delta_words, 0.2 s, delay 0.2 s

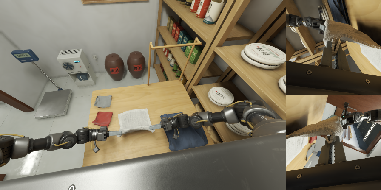R 54 670 220, -97 17 -16, -5 -83 -56, 6. L -146 671 191, 98 17 13, -21 83 51, 7. Base. Head -9 54. Camera 1623, 0 81 58, 100 0 0

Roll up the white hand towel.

R left 2 up 15 away 19 tipnear 18 cw 2 tipright 1 close 3 L left 3 up 16 away 19 tipnear 17 ccw 2 tipright 5 close 3 E499500
